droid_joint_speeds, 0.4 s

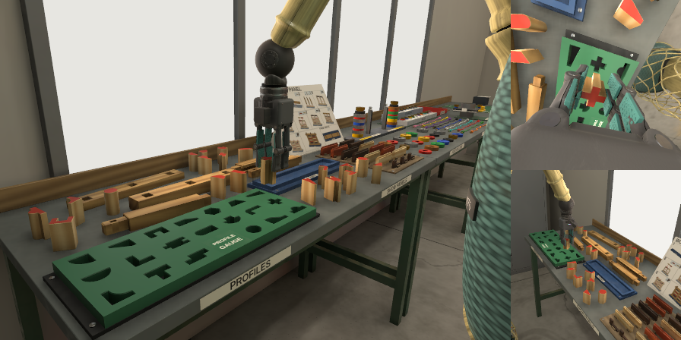R joints 158 4 0 127 -8 -30 -65, 576 -243 131, 0 -1 -100, -94 34 -1, 37. Torso joints 549. Base. Camera 300 518 354, 37 -88 -29, -92 -39 1

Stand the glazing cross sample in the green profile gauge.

[0.01, -0.01, 0.03, 0.03, 0.01, 0.02, 0.02, 0.76, 0.000, 0.000, 0.000, 0.000]
